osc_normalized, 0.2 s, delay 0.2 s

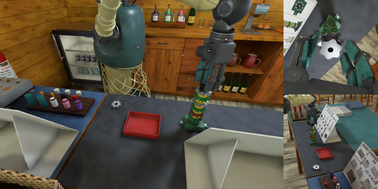R 924 -292 230, 0 1 -100, -87 50 1, 56. Camera 1096 -759 500, -60 53 -60, 66 75 0

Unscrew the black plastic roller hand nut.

[0.000, 0.001, 0.000, -0.003, 0.000, -0.690, 0.00]
